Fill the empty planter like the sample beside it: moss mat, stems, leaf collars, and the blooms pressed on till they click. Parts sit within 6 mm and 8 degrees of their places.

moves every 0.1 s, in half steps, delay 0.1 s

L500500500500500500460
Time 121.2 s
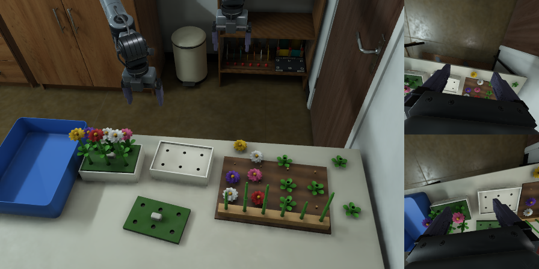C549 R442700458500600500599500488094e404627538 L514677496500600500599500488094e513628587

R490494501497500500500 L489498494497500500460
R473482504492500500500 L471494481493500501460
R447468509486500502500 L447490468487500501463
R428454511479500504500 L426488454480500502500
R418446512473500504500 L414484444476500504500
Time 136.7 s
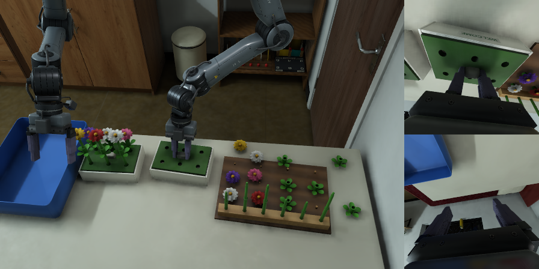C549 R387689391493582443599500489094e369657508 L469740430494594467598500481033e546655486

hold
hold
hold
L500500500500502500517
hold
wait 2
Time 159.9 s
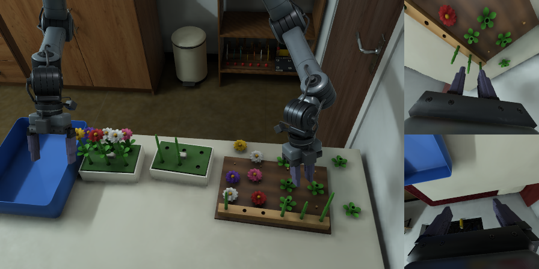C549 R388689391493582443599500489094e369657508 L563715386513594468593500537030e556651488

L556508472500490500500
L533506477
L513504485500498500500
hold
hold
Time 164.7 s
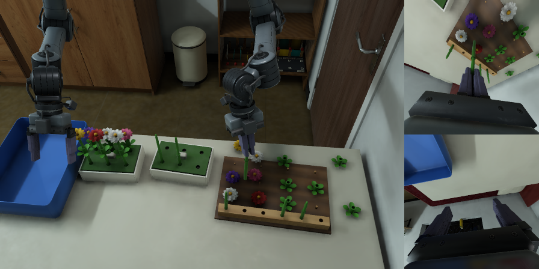C549 R388689391493582443599500489094e369657508 L520701404512594468594499533007e542655501

L400494540500524503500e546486479
L401494538500526500500e535492464
L404496536500524500500
L413498533501522501500
L429500526501518501500
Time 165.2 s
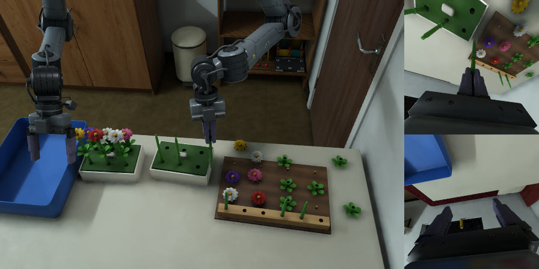C549 R387689390493582443599500489094e369657508 L493700415504594466599499511007e554651493

L447504517500514500500
L472512508500508500500
L491520503
L500516500
hold
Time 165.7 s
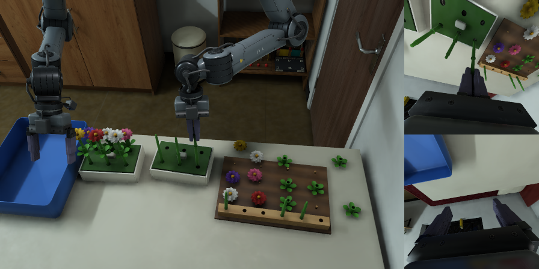C549 R387689390493582443599500489094e369657508 L483702418501594466600500502007e556651482

hold
hold
hold
hold
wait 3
L500510500
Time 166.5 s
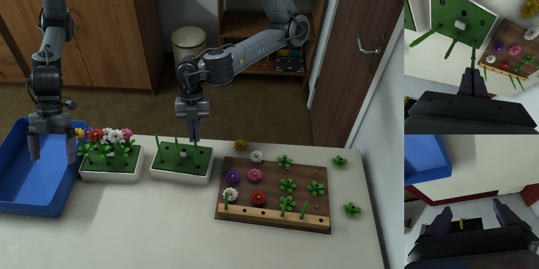C549 R388689390493582443599500489094e369657508 L483703418501594466600500502007e556651481

L500522500
L501526499
L501528499
L500532500
L500534500e520472437
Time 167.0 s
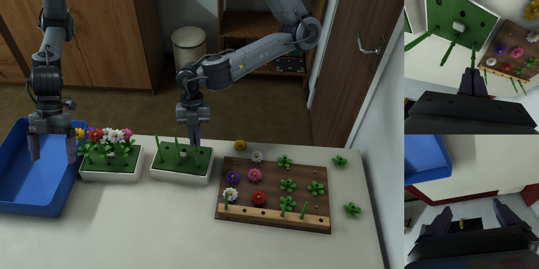C549 R388689391493582443599500489094e369657508 L483710418501594466600500503007e563645468

L501532501e516474444
L503528500
L501516501
hold
hold
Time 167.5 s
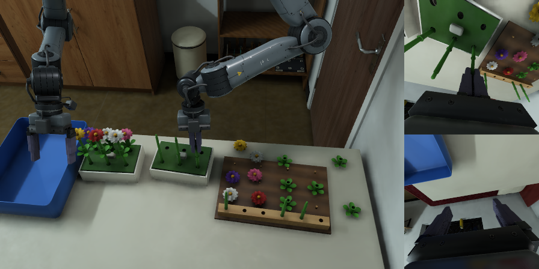C549 R387689390493582443599500489094e369657508 L484716418501594466600500503007e565641459

hold
hold
L500500500500500500519
hold
hold
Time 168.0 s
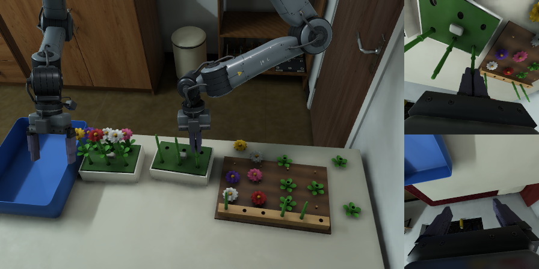C549 R387689390493582443599500489094e369657508 L484716418501594466600500503013e566641459

hold
hold
hold
L500496508
L498488524
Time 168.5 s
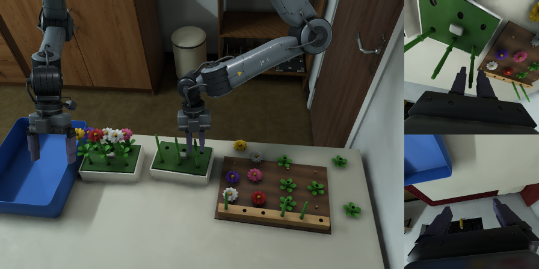C549 R387689390493582443599500489094e369657508 L484715419501594466600500503026e566641459

L499478542
L501470557
L507470568
L514478573
L523494559500500500503
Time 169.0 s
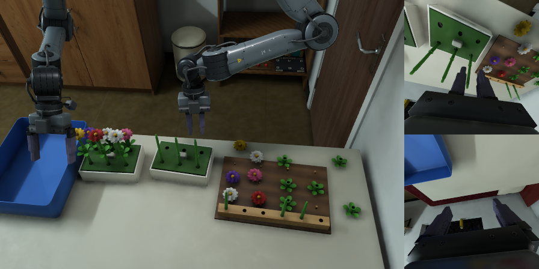C549 R387689391493582443599500489094e369657508 L484709433501594466600500503026e569638459

L530512532
L540530498
L546546467e499446426
L544550442e500456450
L537548426e503472477
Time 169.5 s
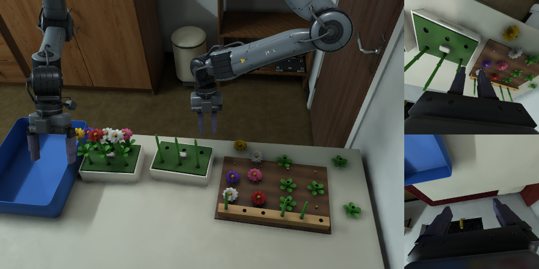C549 R388689390493582443599500489094e369657508 L495717432501594465600500503029e572622436

L533546422e503484489
L529540414e500488489
L524536411e492492486
L521534411e486496483
L518530414e485498481
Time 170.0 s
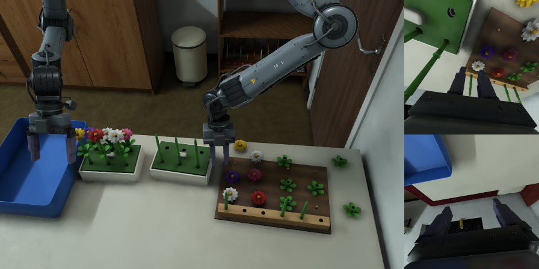C549 R388689390493582443599500489094e369657508 L502727411501594466600500503029e571619433

L516524418
L510518432
L507512452
L504506472
hold
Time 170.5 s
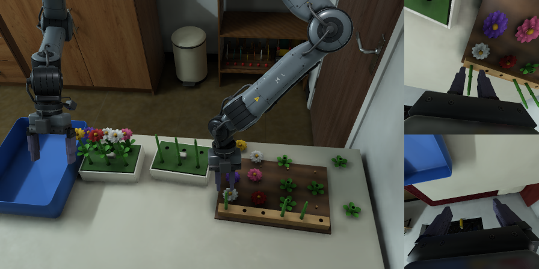C549 R387689390493582443599500489094e369657508 L506732393501594466600500502029e567619429

hold
hold
L500500500
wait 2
L501500499500506500500
L503500497500514500500
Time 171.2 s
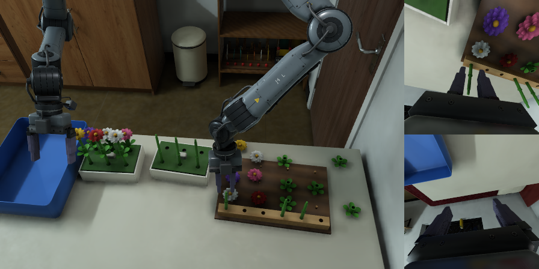C549 R387689390493582443599500489094e369657508 L506733392500594466600500502029e567619429

L506500494500520500500
L507500493500526500500e507484493
L504500490500530500500e506482492
L502502487500530500500e502486493
L496504479500520500500
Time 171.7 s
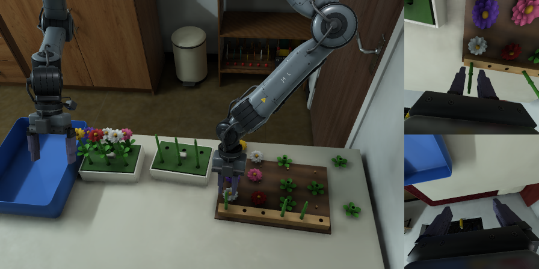C549 R388689390493582443599500489094e369657508 L507733390493594467598500479029e569616428

L494504470500510500500
L490504466
L490504469500502500500
L493502481
hold
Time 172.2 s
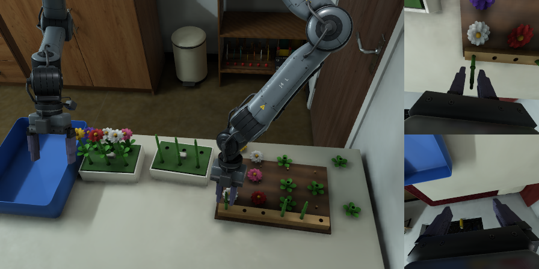C549 R387689390493582443599500489094e369656508 L505734382490594467596500471029e566616425

hold
L501500501500500500478
hold
hold
hold
hold
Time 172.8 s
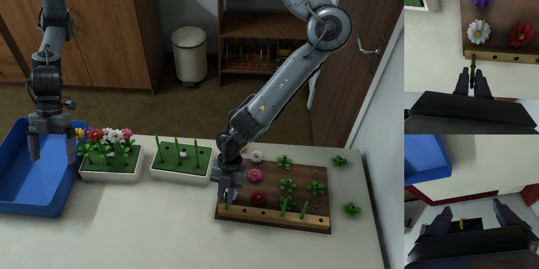C549 R387689390493582443599500489094e369656508 L505734382490594467596500471010e565616425

hold
hold
L500500500500500500497
hold
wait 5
L500482500
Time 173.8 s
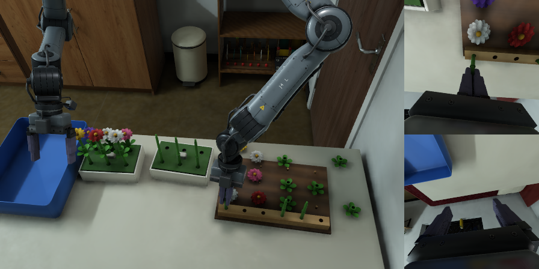C549 R387689390493582443599500489094e369656508 L505734382490594467596500471007e565616425

L500464500
L500456497
L500458503
L498468518e516480502
L495480538
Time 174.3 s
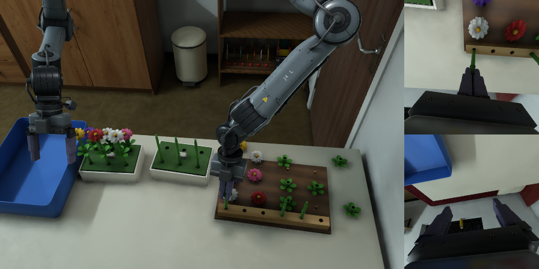C549 R388689390493582443599500489094e369656508 L505725382490594467596500471007e569611425

L490484562500502500500
L484484584500504500500
L478484596500504500500e515502519
L472484598e511506514
L466484595500504500500e504514513
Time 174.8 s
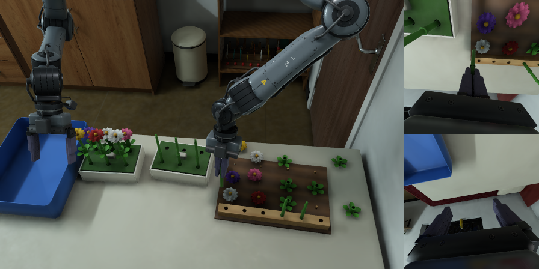C549 R388689391493582443599500489094e369657508 L501720401490594468595500469007e574610430

L464484595e496520510
L455484592500504500500e487526504
L448484588e476534498
L440484582500504500500e463542493
L432486576
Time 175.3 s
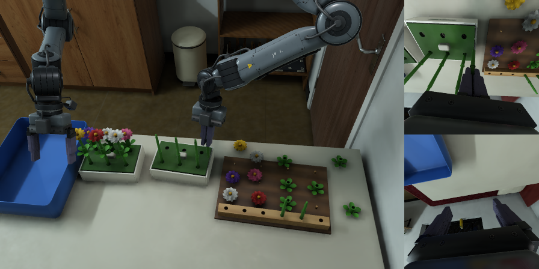C549 R388689391493582443599500489094e369657508 L490715427489594468594500466007e572616431

L422488563500504500500
L412490550
L405494527500502500500
L405502510500504500500
L422514494
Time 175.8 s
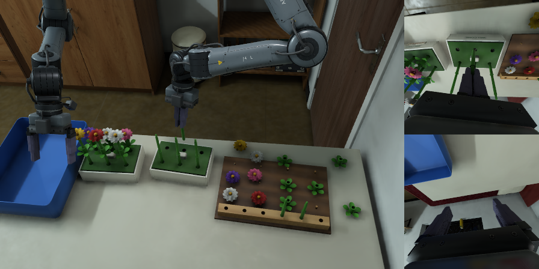C549 R388689390493582443599500489094e369657508 L467712442488594468593500463007e557637439

L442524483
L469530488e461504474
L490528496e478490465
L500518497e492490477
L500506500501502501500e499496493
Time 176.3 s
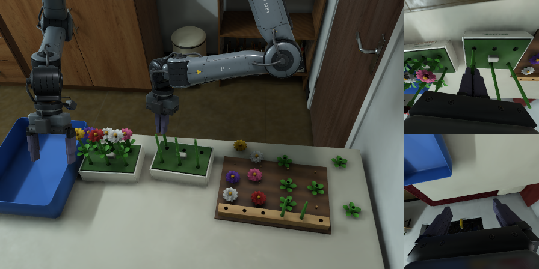C549 R387689390493582443599500489094e369657508 L454718440487594468593499462007e545644439

Le501500499
L501500501500500500500
hold
L500500500
hold
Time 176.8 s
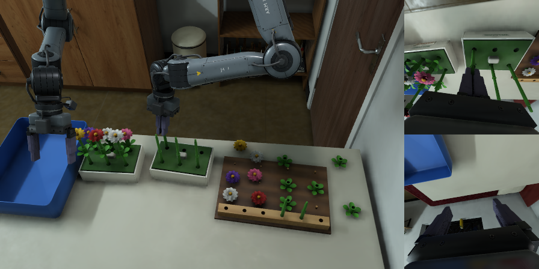C549 R387689391493582443599500489094e369657508 L454719440487594468592500462007e545644438

hold
hold
L500514500
L501528499
L500536497
L501538499
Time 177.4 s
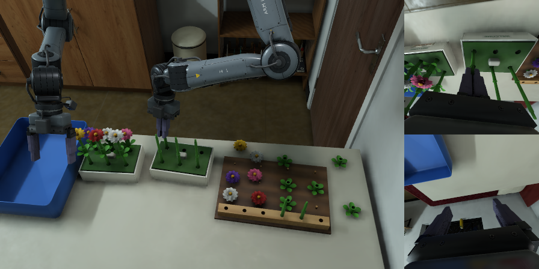C549 R387689390493582443599500489094e369657508 L454723440487594468592500462007e543643436

L500540500
L500536500
L500522500
hold
L500500500
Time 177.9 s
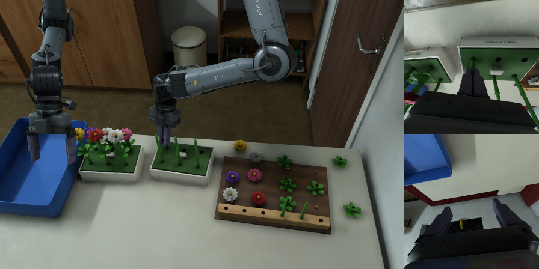C549 R387689390493582443599500489094e369657508 L454732440487594468592500462007e539642432

hold
hold
L500500500500500500520
hold
hold
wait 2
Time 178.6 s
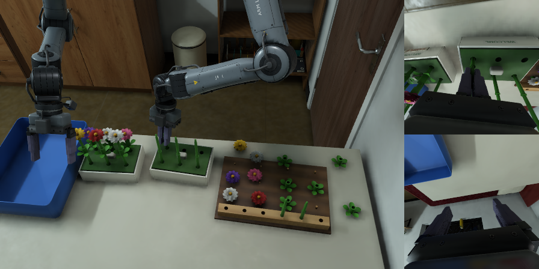C549 R387689390493582443599500489094e369657508 L454732440487594468592500462017e539642432

hold
L500498503
L507490516
L513478531e510494499
L519462543e517494503
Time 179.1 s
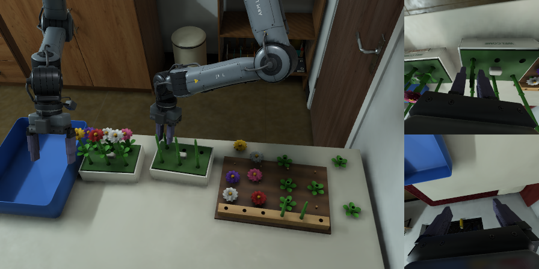C549 R388689390493582443599500489094e369657508 L456729443487594468592500461027e540641432

L519444543500498500500e527500513
L515424527500496500500e546510542
L508408500500496500500e562522579
L512410466e566526611
L521422441500496500500e560524625
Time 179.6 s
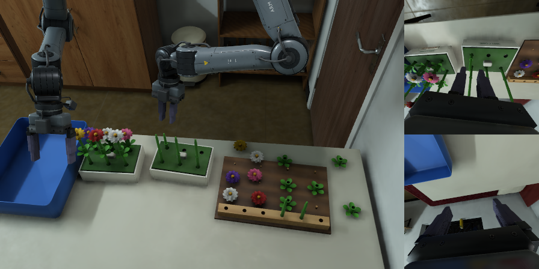C549 R388689390493582443599500489094e369657508 L459710448487594469593501464027e550643441

L534440426e548516626
L546456418499496499503e531512625
L557472415e511510628
L567486417497496500500e484512634
L577500421e451514637
